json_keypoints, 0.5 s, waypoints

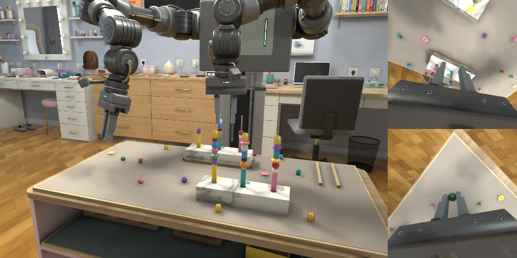R 584 -370 133, 19 -18 -97, -70 -71 0, 19. L 502 -45 174, -1 1 -100, 8 -100 -1, 32. Base. Camera 1315 1 355, -95 -16 -25, -17 99 0
{"right": {"points": [562.1, -348.5, 248.6, 598.1, -356.4, 132.8, 570.7, -384.2, 132.8]}, "left": {"points": [503.2, -46.2, 294.2, 504.5, -71.1, 174.0, 500.2, -19.5, 174.4]}, "base": [0.0, 0.0, 0.000]}

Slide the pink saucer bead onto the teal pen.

{"right": {"points": [463.8, -201.0, 311.5, 494.4, -219.3, 195.5, 462.7, -237.4, 195.8]}, "left": {"points": [510.6, 40.1, 210.8, 512.5, 14.8, 90.7, 508.0, 67.1, 91.0]}}
